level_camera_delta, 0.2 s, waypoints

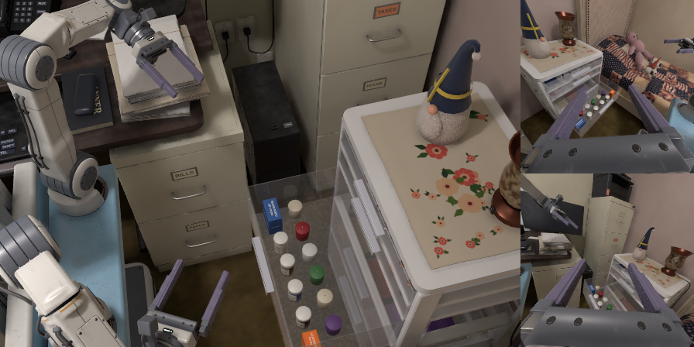R -145 957 474, 34 7 94, 94 -11 -33, 80. L -210 965 953, 67 39 -63, -58 -25 -78, 80. Camera 1989, -3 81 58, 100 4 0

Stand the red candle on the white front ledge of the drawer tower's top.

R500500500 L570600480509493509496
